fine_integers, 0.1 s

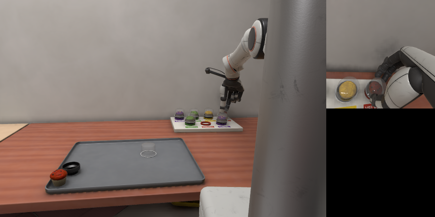R 961 -47 876, 11 10 -99, 91 -41 6, 43, tips 21 33 177, 34 98 178, 8 97 178, -14 60 82, -31 59 74. Base. Camera -215 249 1143, 97 2 -22, 3 -100 0
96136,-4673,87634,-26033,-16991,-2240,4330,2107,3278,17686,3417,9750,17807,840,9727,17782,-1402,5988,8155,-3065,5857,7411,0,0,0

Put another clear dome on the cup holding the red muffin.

96138,-4680,87564,-26037,-16988,-2245,2830,2154,3729,17636,3367,9551,17807,840,9578,17782,-1417,6021,8129,-2959,5774,7481,-3,8,0
